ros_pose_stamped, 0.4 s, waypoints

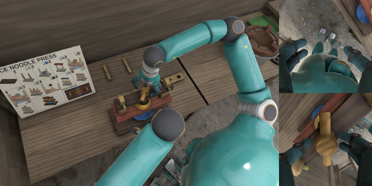R 475 -40 298, 0 0 -100, -90 -43 0, 55, tips 0 -38 146, 12 34 146, -12 35 146. L 291 148 402, 0 1 -100, 39 -92 -1, 71, tips 0 45 146, 12 -43 147, -12 -43 147. Base. Camera 283 298 1020, 25 -38 -89, -73 -68 9
right_pose: {position: {x: 0.4750, y: -0.0400, z: 0.2984}, orientation: {x: 0.845, y: -0.534, z: 0.000, w: 0.000}}
right_gripper: {position: 0.0550}
right_thumb: {thumb_x: 0.0000, thumb_y: -0.0377, thumb_z: 0.1455}
right_index: {index_x: 0.0115, index_y: 0.0343, index_z: 0.1464}
right_middle: {middle_x: -0.0115, middle_y: 0.0345, middle_z: 0.1465}
left_pose: {position: {x: 0.2911, y: 0.1485, z: 0.4024}, orientation: {x: -0.980, y: -0.199, z: 0.001, w: 0.004}}
left_gripper: {position: 0.0706}
left_thumb: {thumb_x: 0.0000, thumb_y: 0.0445, thumb_z: 0.1456}
left_index: {index_x: 0.0115, index_y: -0.0433, index_z: 0.1467}
left_middle: {middle_x: -0.0115, middle_y: -0.0431, middle_z: 0.1467}
base: {forward: 0.0000, left: 0.0000, turn_left: 0.000}

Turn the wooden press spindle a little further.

right_pose: {position: {x: 0.4762, y: -0.0401, z: 0.3006}, orientation: {x: 0.848, y: -0.531, z: 0.003, w: -0.003}}
right_gripper: {position: 0.0427}
right_thumb: {thumb_x: 0.0000, thumb_y: -0.0308, thumb_z: 0.1456}
right_index: {index_x: 0.0115, index_y: 0.0289, index_z: 0.1464}
right_middle: {middle_x: -0.0115, middle_y: 0.0291, middle_z: 0.1465}
left_pose: {position: {x: 0.2914, y: 0.1484, z: 0.4024}, orientation: {x: -0.980, y: -0.199, z: 0.001, w: 0.004}}
left_gripper: {position: 0.0710}
left_thumb: {thumb_x: 0.0000, thumb_y: 0.0447, thumb_z: 0.1456}
left_index: {index_x: 0.0115, index_y: -0.0434, index_z: 0.1466}
left_middle: {middle_x: -0.0115, middle_y: -0.0434, middle_z: 0.1467}
base: {forward: 0.0001, left: 0.0002, turn_left: 0.000}
